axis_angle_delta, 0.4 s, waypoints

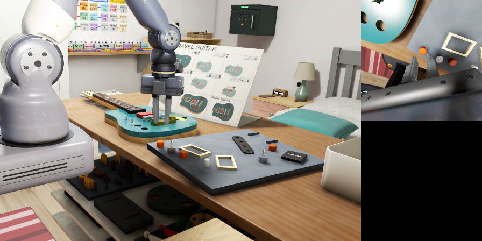R 391 -43 97, 0 0 -100, 65 -76 0, 20. Base. Camera -177 -809 354, 62 74 -26, 78 -63 4

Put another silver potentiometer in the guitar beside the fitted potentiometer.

position: -0.6 -5.7 -2.1; rotation: -0.24 0.19 -0.95 1.5
base: 0.0 0.0 0.0
